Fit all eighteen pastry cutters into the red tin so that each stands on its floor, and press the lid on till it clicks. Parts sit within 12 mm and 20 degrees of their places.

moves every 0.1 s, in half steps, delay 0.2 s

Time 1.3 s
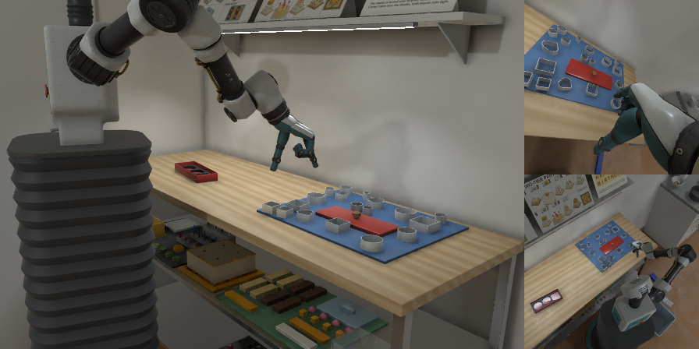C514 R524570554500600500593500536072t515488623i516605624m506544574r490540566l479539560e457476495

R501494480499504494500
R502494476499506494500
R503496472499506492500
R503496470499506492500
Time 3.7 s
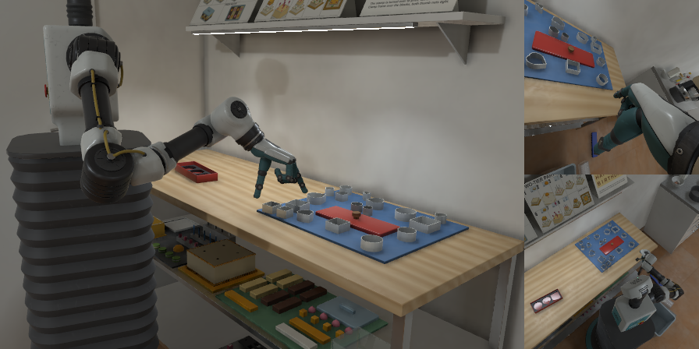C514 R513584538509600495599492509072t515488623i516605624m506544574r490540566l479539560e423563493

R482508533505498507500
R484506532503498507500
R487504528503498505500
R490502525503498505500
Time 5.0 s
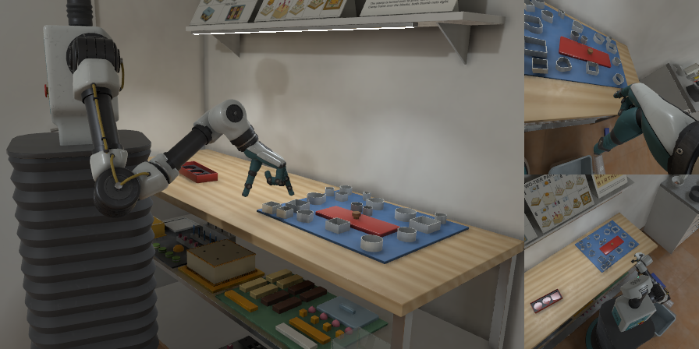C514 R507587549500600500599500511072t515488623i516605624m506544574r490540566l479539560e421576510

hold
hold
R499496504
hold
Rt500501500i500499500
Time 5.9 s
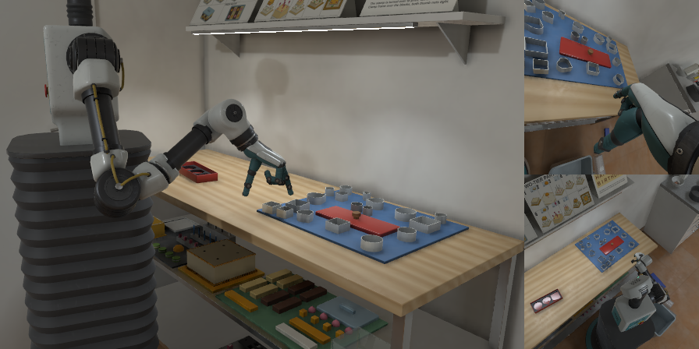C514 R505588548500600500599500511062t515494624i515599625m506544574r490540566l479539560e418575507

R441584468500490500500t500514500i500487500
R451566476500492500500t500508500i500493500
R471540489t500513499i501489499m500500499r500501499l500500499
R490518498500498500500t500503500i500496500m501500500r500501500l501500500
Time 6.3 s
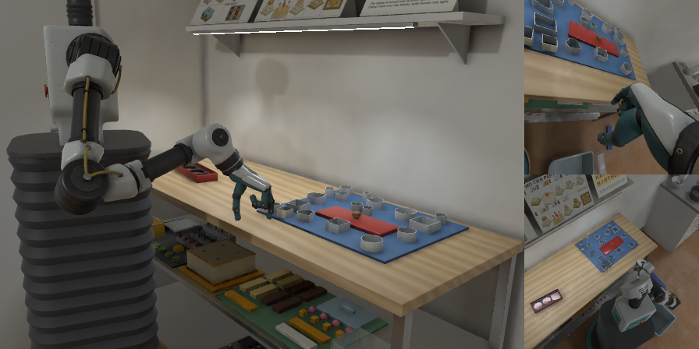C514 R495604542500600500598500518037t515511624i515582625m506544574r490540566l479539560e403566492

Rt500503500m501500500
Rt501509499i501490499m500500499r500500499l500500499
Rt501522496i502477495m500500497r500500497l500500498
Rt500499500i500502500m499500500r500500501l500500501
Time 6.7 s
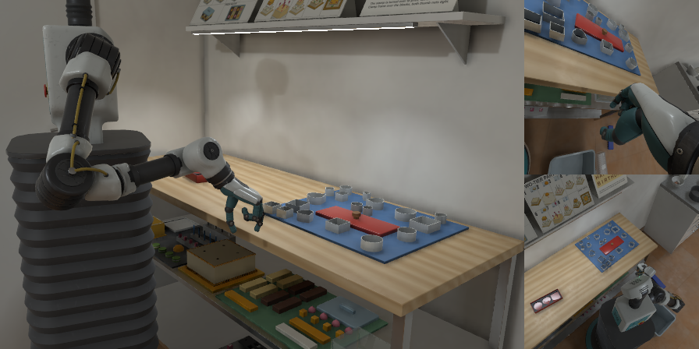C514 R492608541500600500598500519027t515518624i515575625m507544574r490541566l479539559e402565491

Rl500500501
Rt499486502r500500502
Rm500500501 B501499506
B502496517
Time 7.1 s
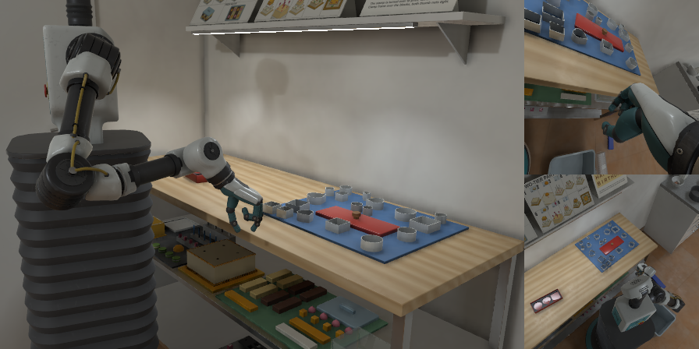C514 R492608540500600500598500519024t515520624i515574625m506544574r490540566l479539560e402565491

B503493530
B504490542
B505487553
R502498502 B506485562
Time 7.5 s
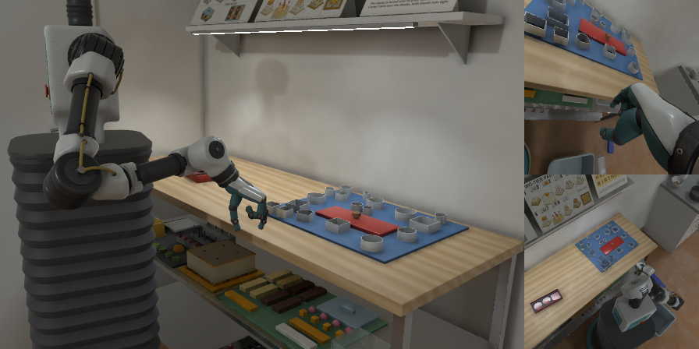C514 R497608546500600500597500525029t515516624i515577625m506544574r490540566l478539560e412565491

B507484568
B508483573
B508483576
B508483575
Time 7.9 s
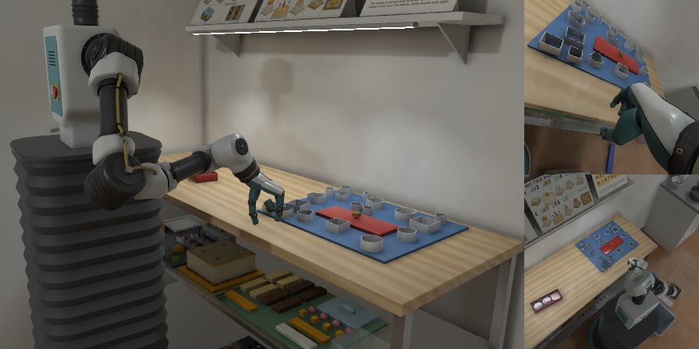C514 R509608564500600500590500543029t515516624i515577625m506544574r490540566l478539560e437565494

B508483573
B507484568
B506486560
B505488552
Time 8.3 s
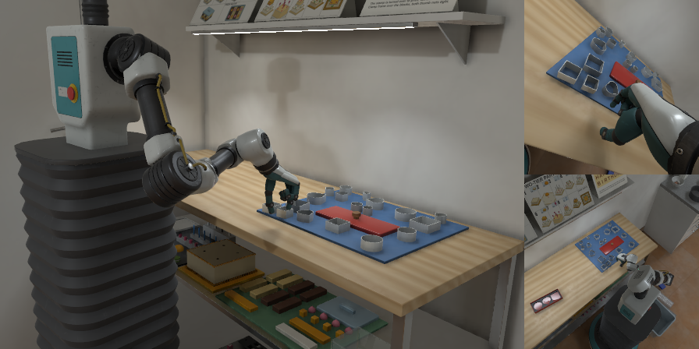C514 R518608587500600500578500562029t515516624i515577625m506544574r490540566l478539560e463565503

B504491540
B503494527
B502496515
hold
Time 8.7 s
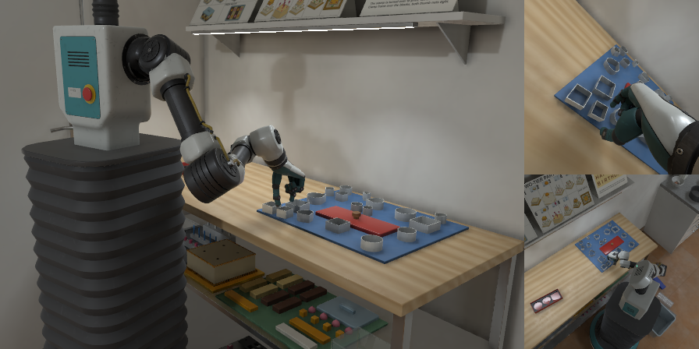C514 R521608603500600500568500573029t515516624i515577625m506544574r490540566l478539560e477565510

hold
hold
hold
hold
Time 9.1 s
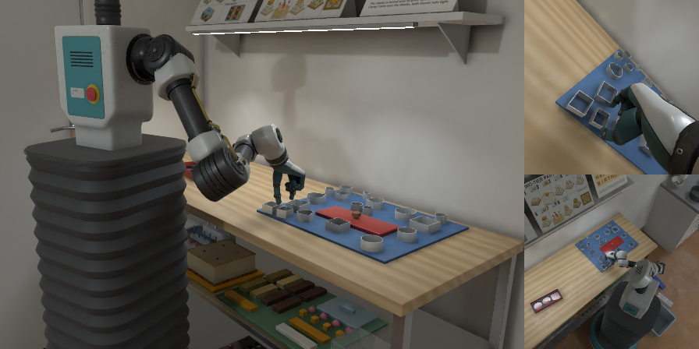C514 R521608605500600500567500574029t515516624i515577625m506544574r490540566l478539560e478565511

hold
R501520508
R500542512500498500500
R498546512
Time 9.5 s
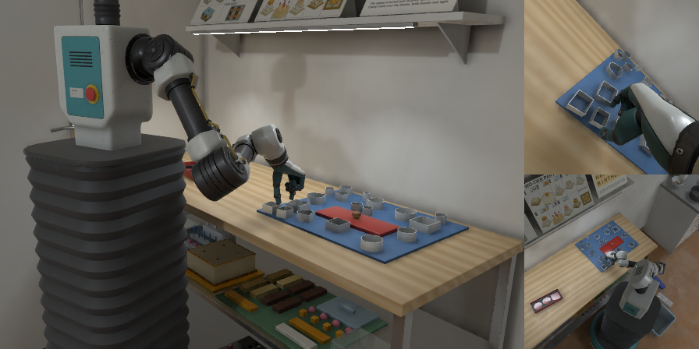C514 R521608605500600500567500574029t515516624i515577625m506544574r490540566l478539560e476567512

R497532506t500506500i500496500
R498516502
hold
R500500502t500504500i500497500
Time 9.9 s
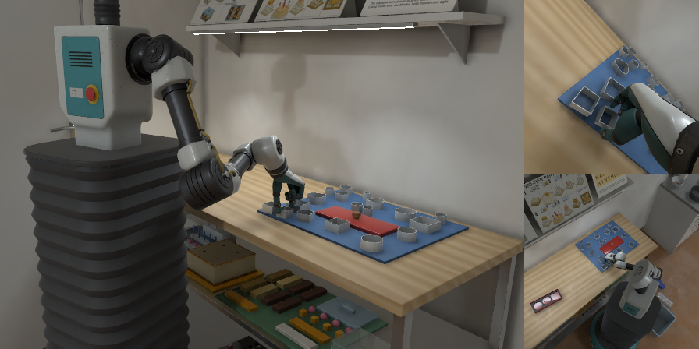C514 R521617606500600500567500575026t515519624i515575625m506544574r490540566l478539560e469573516

Ri500497500
Ri500497500
Rt500501500i499500500
Rt500505499i500496500m500500498r500500498l500500499
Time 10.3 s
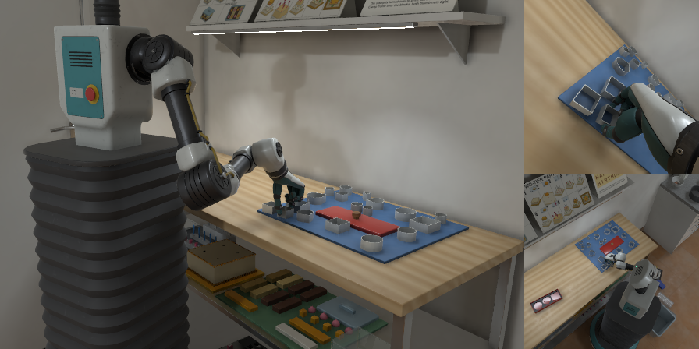C514 R521617606500600500567500575020t515523624i515572625m506544574r490540566l478539560e469573516

R498496502m500500497r500500497l501500497
R500486502t501506499i501494499m500500497
R500472502m500500497r500500497
R500460502m500500497r500500497l500500498
R501454506500498500500t500506499m500500497l500501498
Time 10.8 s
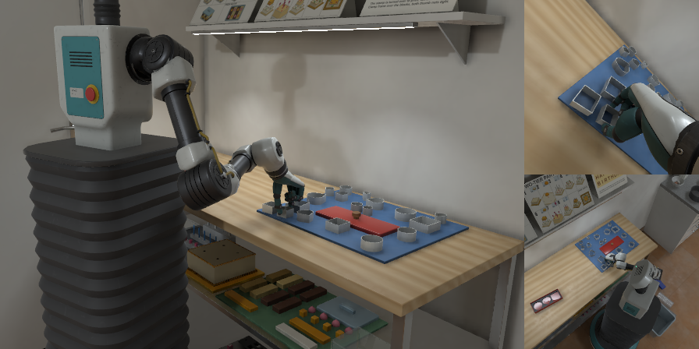C514 R521615606500600500567500575019t515524624i515572625m506544571r490540563l479539557e471571515

R518456523500492500500m500500497r500501498
R541464546500486500500
R571480573498476500500r500501498l500501499
R591494595498470500500
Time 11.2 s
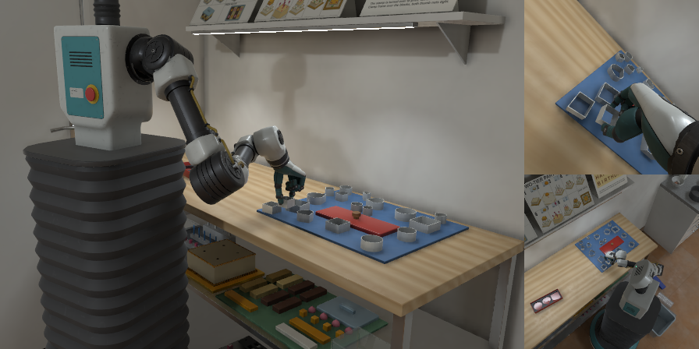C514 R523607609500600500564500577019t515524624i515572625m506544567r490541561l479540555e481568517

R598498606500466500500
R598496604502464500500
R593496597502466500500
R588496592500470498500
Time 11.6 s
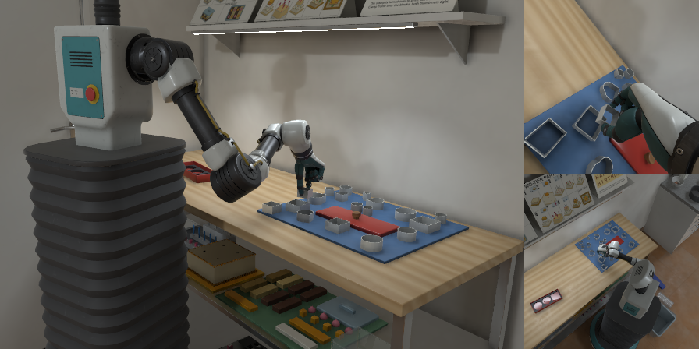C514 R542606628499600499545501589019t515524624i515572625m506544567r490541559l478541554e489574546

R576496580500474498500
R562496567500476498500
R553498556500480498500
R548500551500482498500
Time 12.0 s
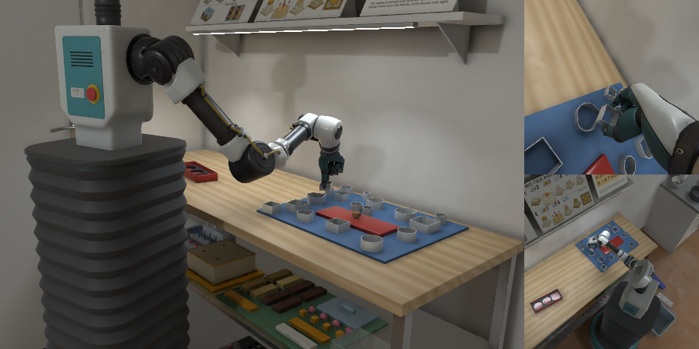C514 R560606646498600500525501597019t515524624i515572625m506544567r490541559l478541554e497567574

R540504541500486498500
R527510531501490496500
R520514524500492498500
R512508514500494498500
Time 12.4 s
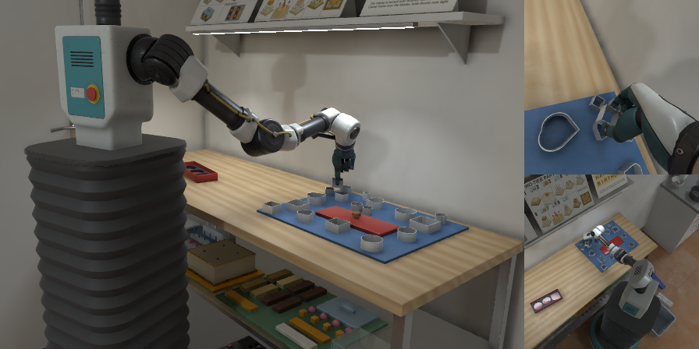C514 R569607656498600500513501599019t515524624i515572625m506544567r490541559l478541554e503554590

hold
hold
R496496497
hold
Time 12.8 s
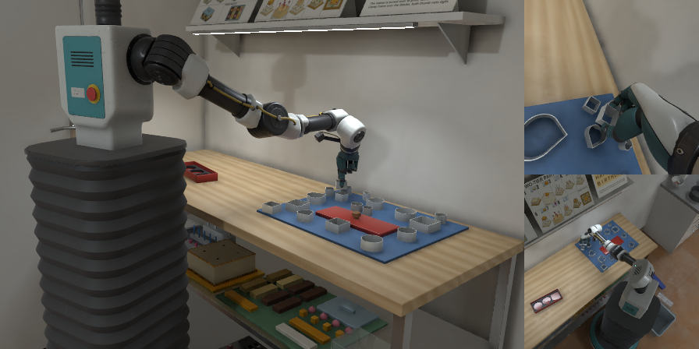C514 R572609659499600500510500600019t515524624i515572625m506544567r490541559l478541554e504547595

hold
R478496510
R460498522500502500500
R449500526
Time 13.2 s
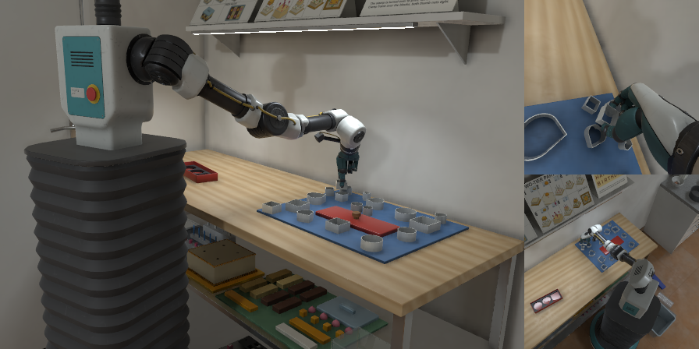C514 R572609659500600500510500599019t515524624i515572625m506544567r490541559l478541554e504548595

R456498523500502498500
R471500515
R487502506
R498506500
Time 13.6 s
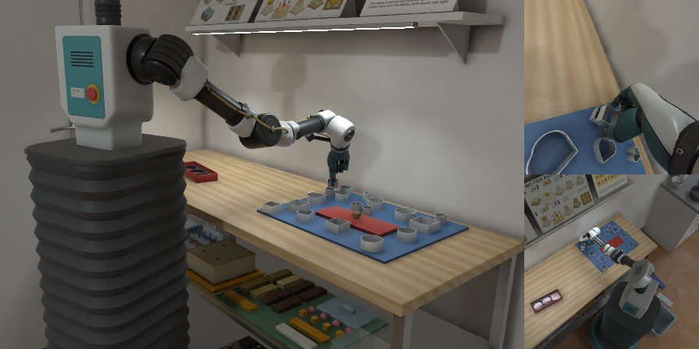C514 R563609664500600500511500599019t515524624i515572625m506544567r490541559l478541554e498556594

R498510498
R496516499
R496522499
R496522499
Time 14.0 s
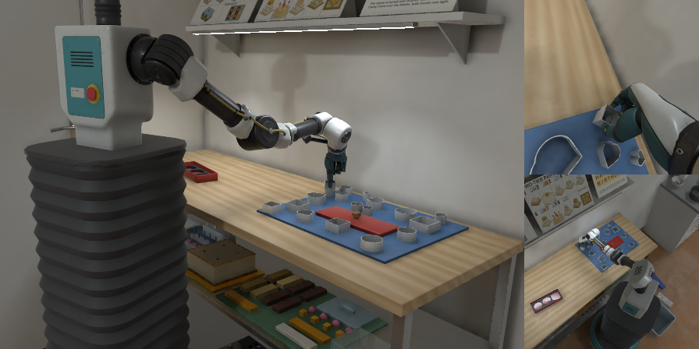C514 R563612665500600500511500599019t515524624i515572625m506544567r490541559l478541554e498556595

R496518499
R496508499
hold
hold
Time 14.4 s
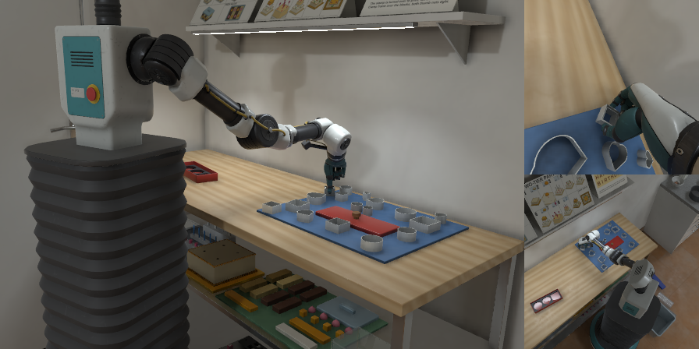C514 R563617665500600500511500599019t515524624i515572625m506544567r490541559l478541554e498555596

hold
hold
R496496497
R497494495
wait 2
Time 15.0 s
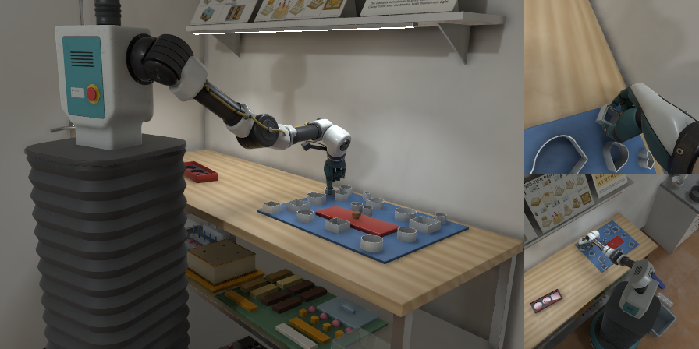C514 R563617665500600500511500599019t515524624i515572625m506544567r490541559l478541554e498555596

hold
Rt501503500i500497500
R496496499t500499500i500499500
Rt500498500i500502500
Rt500497500i500503500
Ri500503500
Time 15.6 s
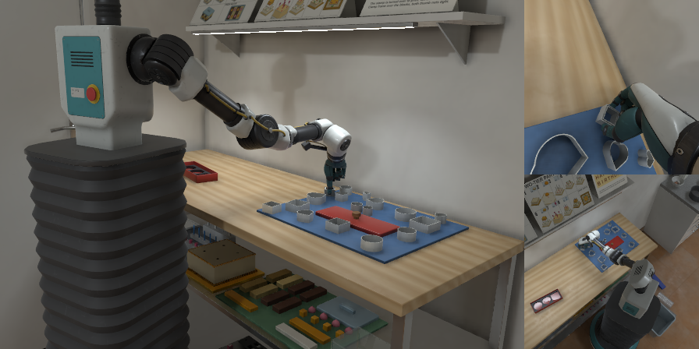C514 R563617664500600500511500599020t515523624i515572625m506544567r490541559l478541554e498556595

Rt500497500m500500501r500500501l500500501
Rt500497500m500500504r500500502l500500502
Rm500500506
R496484499r500500502
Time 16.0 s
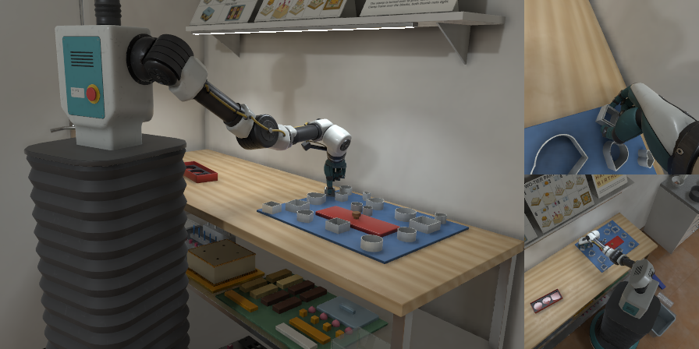C514 R563617664500600500511500599025t515519624i515575625m506544568r490541560l478541555e498556595

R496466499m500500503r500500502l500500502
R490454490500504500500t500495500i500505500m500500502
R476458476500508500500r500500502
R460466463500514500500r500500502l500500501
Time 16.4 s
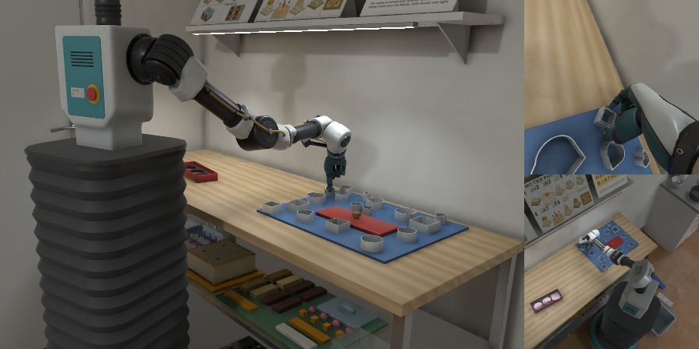C514 R562612664500600500512500599027t515518624i515576625m506543573r490541563l478541557e497558593

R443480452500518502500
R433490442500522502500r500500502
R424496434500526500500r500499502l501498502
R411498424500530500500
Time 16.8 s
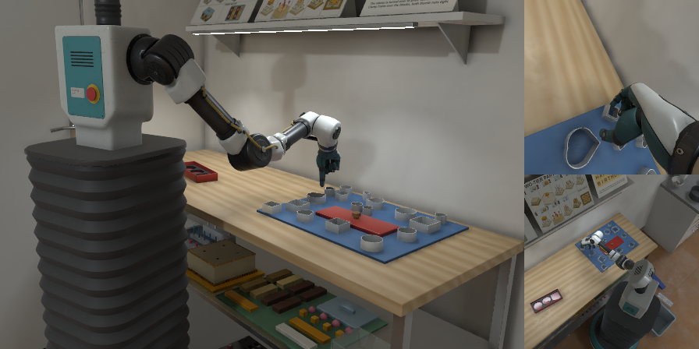C514 R552607654500600500524500597033t515514624i515580625m506543574r490541565l478541558e490571577

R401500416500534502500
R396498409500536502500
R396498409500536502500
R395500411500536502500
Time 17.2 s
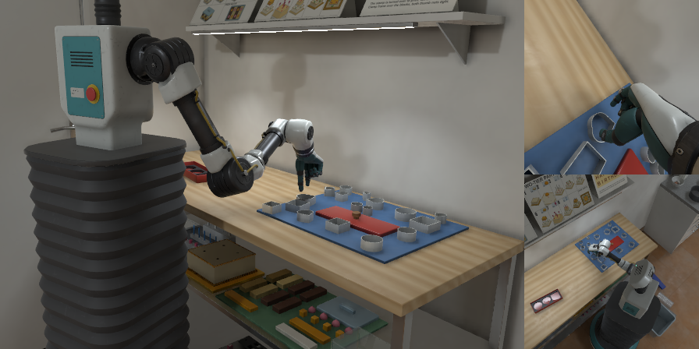C514 R533607637500600500547500588033t515513624i515580625m506544574r490540566l479539560e477582554

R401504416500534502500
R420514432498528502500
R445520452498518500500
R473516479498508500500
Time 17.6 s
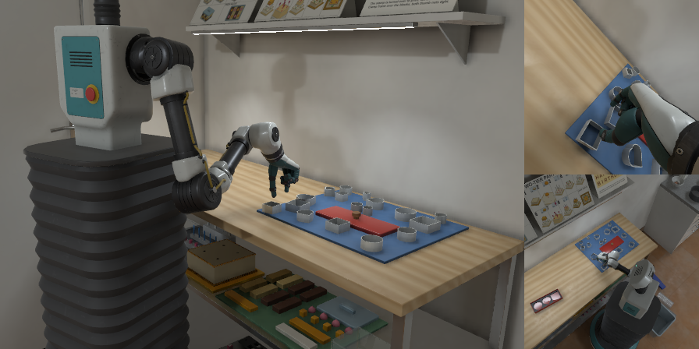C514 R514608620500600501566499575033t515513624i515580625m506543574r490540566l479539560e456586538

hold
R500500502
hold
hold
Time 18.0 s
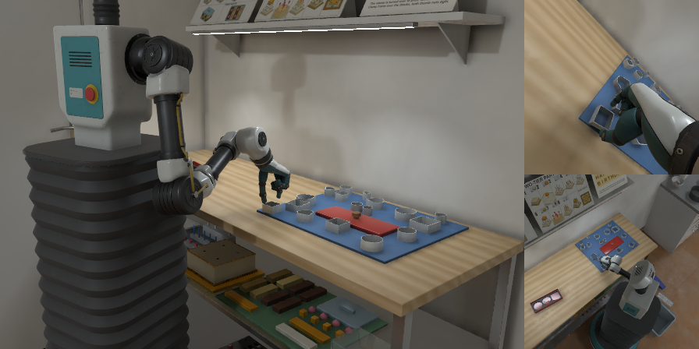C514 R511611617500600500569500573033t515513624i515580625m506543574r490540566l479539560e451586536

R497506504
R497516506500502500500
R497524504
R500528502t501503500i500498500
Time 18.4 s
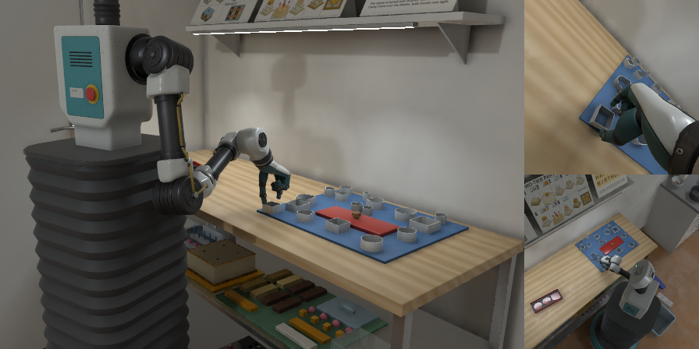C514 R511612617500600500569500572033t515513624i515580625m506543574r490540566l479539560e450586537

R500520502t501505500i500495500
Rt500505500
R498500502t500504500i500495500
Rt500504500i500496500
